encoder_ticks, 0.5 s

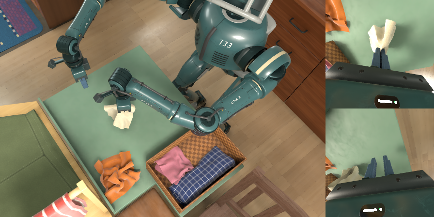R joints 100 39 -103 71 -71 80 45, 568 -230 80, 0 20 -98, -26 -94 -20, 20. L joints 90 4 -76 68 85 -103 34, 508 -23 128, 0 0 -100, -49 -87 0, 2. Torso joints 249. Base. Camera 734 437 1212, -28 -31 -91, -79 61 4
3181,2493,878,2859,1243,2957,2559,20,3071,2093,1188,2826,3011,875,2439,2,249,0,0,2048

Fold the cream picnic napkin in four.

3181,2493,878,2859,1243,2957,2559,20,3075,2102,1187,2779,3006,877,2179,0,249,0,0,2048
